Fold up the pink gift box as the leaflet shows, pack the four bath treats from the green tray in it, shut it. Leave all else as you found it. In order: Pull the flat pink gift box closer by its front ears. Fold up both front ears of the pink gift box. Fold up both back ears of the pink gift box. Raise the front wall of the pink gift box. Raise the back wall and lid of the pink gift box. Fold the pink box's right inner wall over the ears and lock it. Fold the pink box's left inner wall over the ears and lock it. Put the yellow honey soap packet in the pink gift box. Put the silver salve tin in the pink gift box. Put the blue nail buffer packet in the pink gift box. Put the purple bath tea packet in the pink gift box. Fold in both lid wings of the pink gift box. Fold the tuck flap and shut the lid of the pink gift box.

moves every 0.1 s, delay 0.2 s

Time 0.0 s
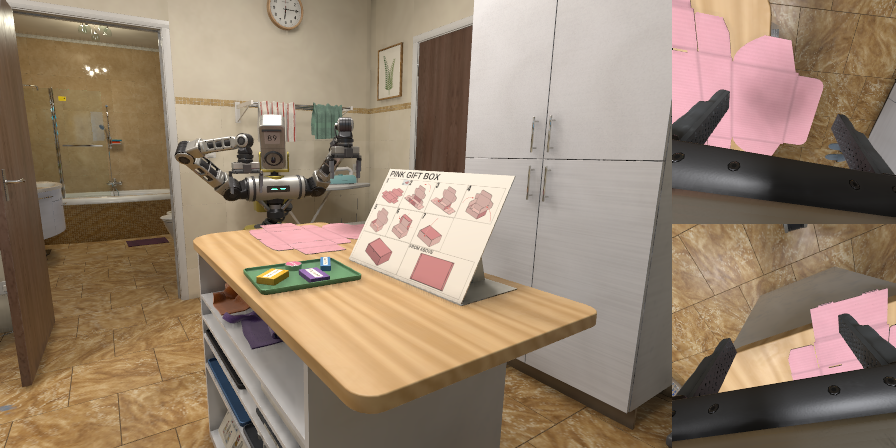C510 R405547679500600500592500538110e336504698 L510531678500600500592500538110e507498747

hold
R500497500 L500497500
R500491500e500491500 L500490500e500491500
R500482500e500482500 L500482500e500482500
R500476500e500477500 L500476500e499478499
R500474500e501478500 L500475500e498479498
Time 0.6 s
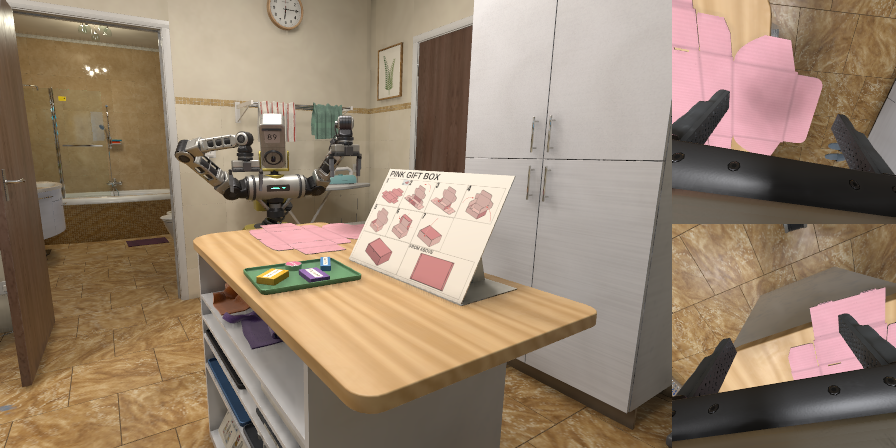C510 R405544679500600500592500539110e336503698 L510528678500600500592500538110e507497747

R500477500e500479500 L500478500e499479499
R500481500e500480500 L500481500e500479500
R500487500e499481499 L500486500e503480502
R500494500e499489499 Le503488502
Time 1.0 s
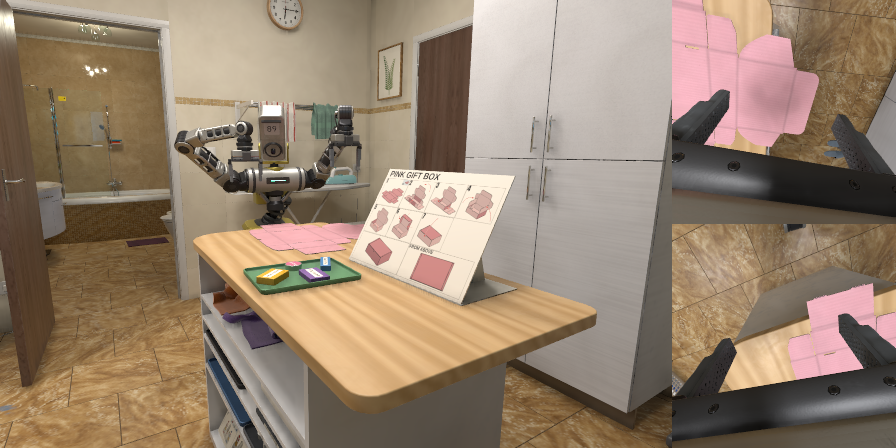C510 R405534679500600500592500538110e337493698 L510518678500600500592500538110e507487746

L500499500
hold
hold
hold
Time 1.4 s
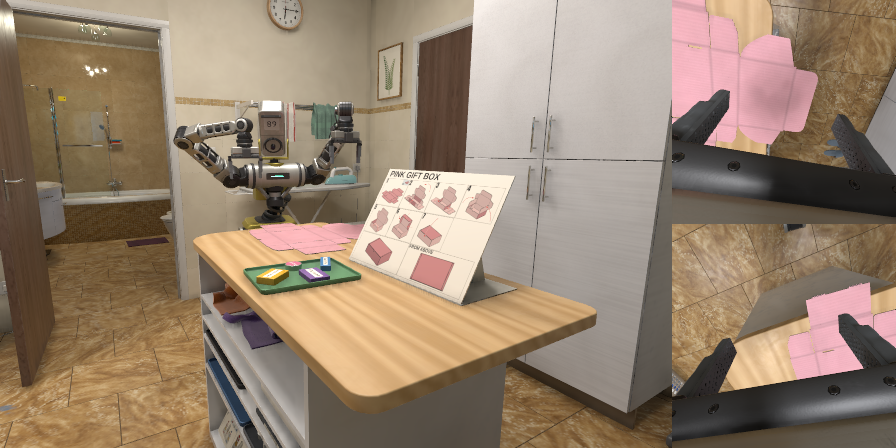C510 R405531679500600500592500538110e336488698 L510516678500600500592500538110e508482747

R506501494496519496496 L496506503498481500496e510499510
R512502487493538491491 L493512507496461500491e516495520
R515502485492546489500e498499502 L492514509494453500500e516495523
R514502485493546488496e499501500 L491514509494453501496e516499520
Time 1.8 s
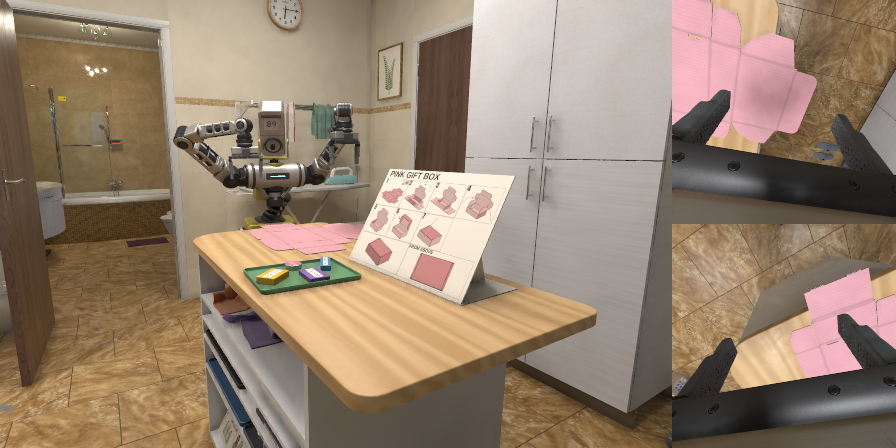C510 R406532677504600496598497520101e336488699 L509517679500600498583501555101e509482748

R514502484494546487500e499504498 L491515508494453502500e516502517
R514501485494545485495e500501499 L492515509494453502495e514502515
R514502485495545483500e500499500 L491514509494453503500e513502514
R513501484496544481496e500501498 L491514509493454504496e510501514
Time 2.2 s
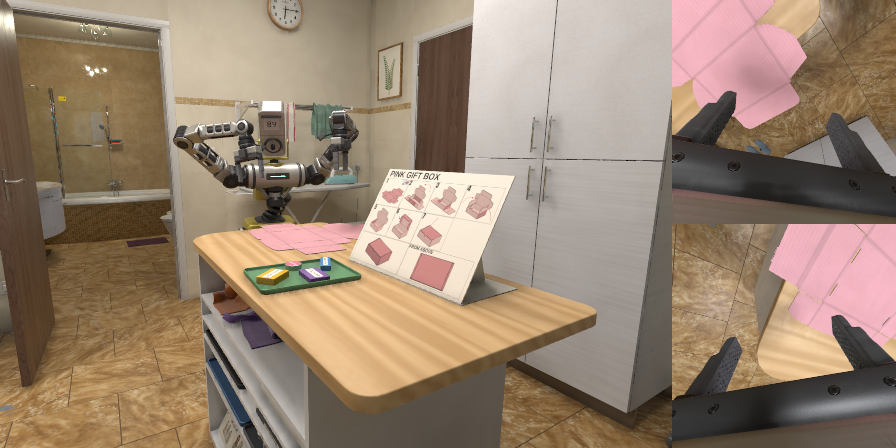C510 R413532671513597480587479456092e336488699 L505524683503599490529508595092e516481757

R514501484497543480500 L492515508493454505500e510502513
R513501485498543478495 L492515508493453506495e508502512
R514501485498542476500e502502497 L491514509492453507500e509504511
R513501485499541474496e502505494 L491514509492454508496e507502511
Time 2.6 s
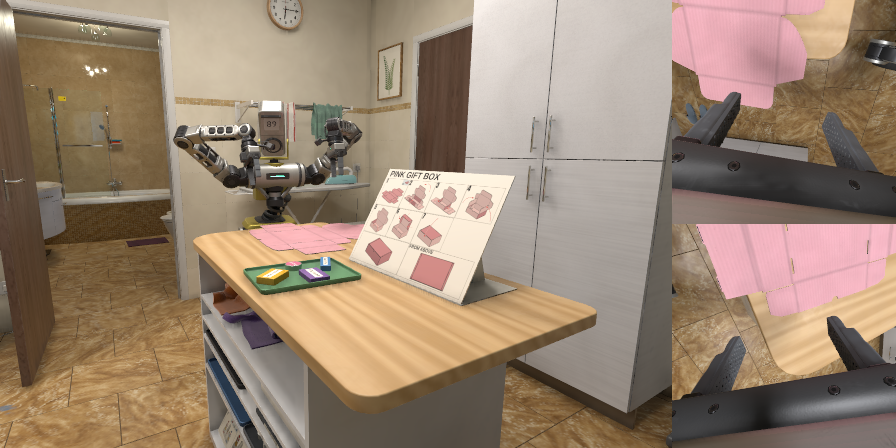C510 R419533664521590463534458416083e336488699 L502530686506598484461518590083e521482763

R513501485500540472500 L491514508491454509500e508503510
R513501485500539471495 L491514509491454509495e507503508
R513501485501537470500 L491515509491455510500e507504507
R513501485502536468496 L491515508491455511496e504502507
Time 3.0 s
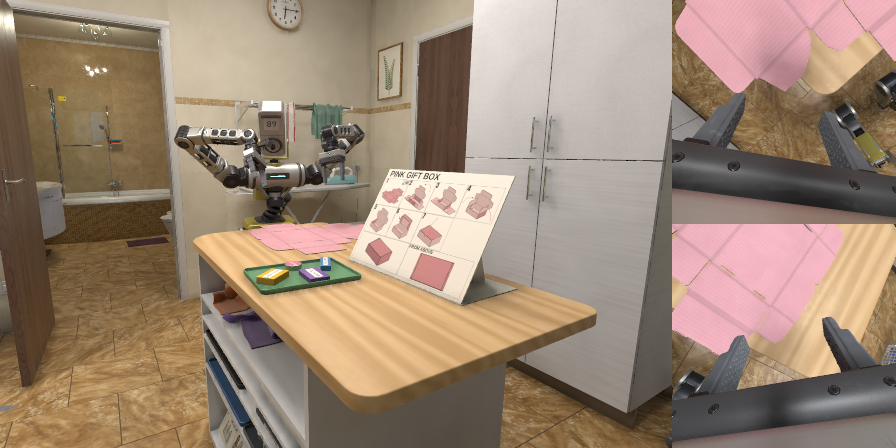C510 R424534657527580447464457417074e338488698 L498536690509597476411519542074e524483768

R512500485502535467500 L492514509491455511500e505503505
R511500487501533468500 L492513509491458510500
R507500492500521480500 L495508505494473507500
hold
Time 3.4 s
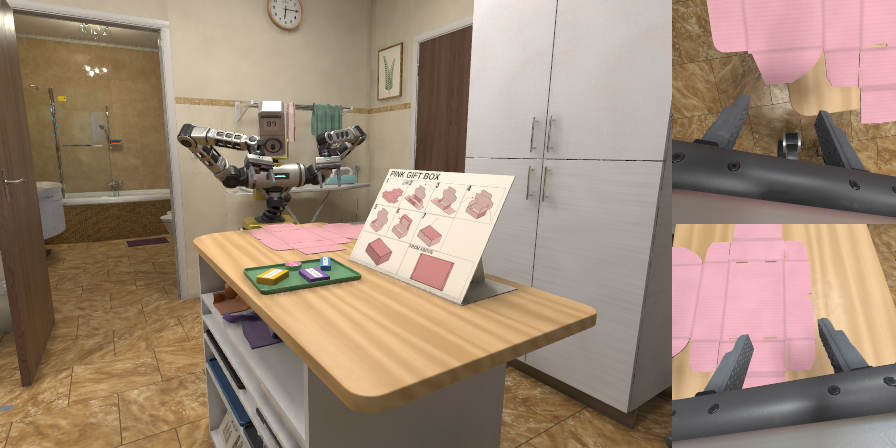C510 R430534651530568433414489450070e342486697 L494542694512595470403505477070e526484771

R500499499500501498500 L500500500
hold
R500500500
hold
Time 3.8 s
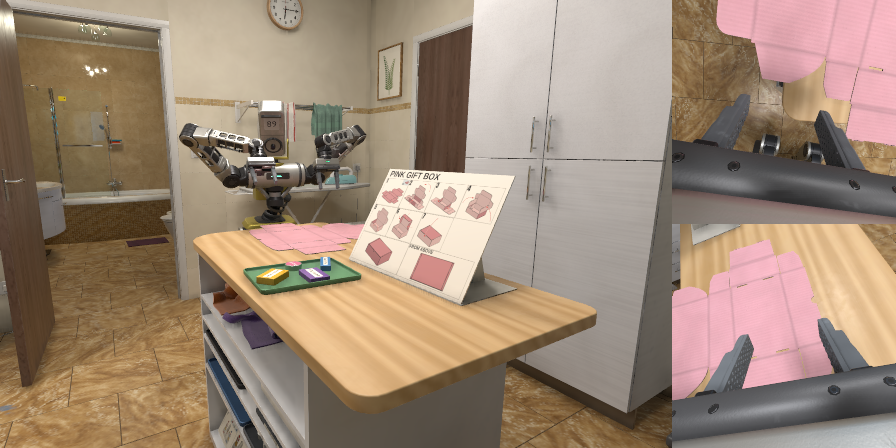C510 R431534650530564429408500461070e344486696 L493544695513594468408500461070e526483771

B500500496
B500500490
B500500483
B500500475
R499500500 B500500468
